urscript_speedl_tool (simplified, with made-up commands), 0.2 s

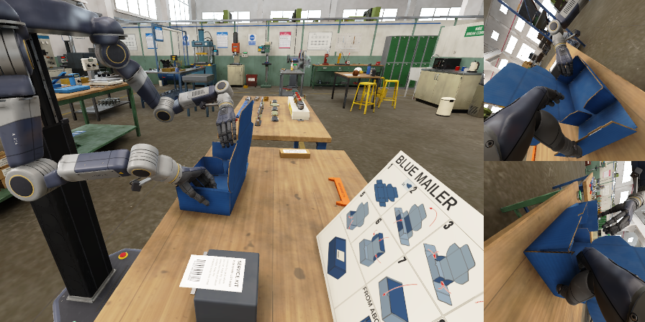R -109 416 637, 61 78 -11, 18 0 98, 3, tips 13 31 124, 17 49 124, 4 49 122, -12 49 120, -27 50 109. L -57 328 914, 24 95 -22, 14 19 97, 96, tips 15 10 123, 21 -105 125, 4 -104 125, -12 -103 122, -28 -101 104. Base. Camera 1262, 0 41 91, 100 0 0

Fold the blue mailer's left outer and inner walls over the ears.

right: speedl(in_tool([0.000, 0.000, 0.000, 0.00, 0.00, 0.00]), a=5)
right: rq_move(255)
right: set_thumb([0.000, 0.000, 0.000])
right: set_index([0.000, 0.000, 0.000])
right: set_middle([0.001, -0.005, -0.003])
right: set_ring([0.000, 0.000, 0.000])
right: set_little([0.000, -0.007, 0.000])
left: speedl(in_tool([0.006, 0.049, 0.022, 0.32, 0.01, -0.09]), a=5)
left: rq_move(0)
left: set_thumb([0.000, 0.000, 0.000])
left: set_index([0.000, 0.000, 0.000])
left: set_middle([0.000, 0.000, 0.000])
left: set_ring([0.000, -0.013, 0.000])
left: set_little([-0.003, 0.005, 0.001])
set_base([0.000, 0.000, 0.00])
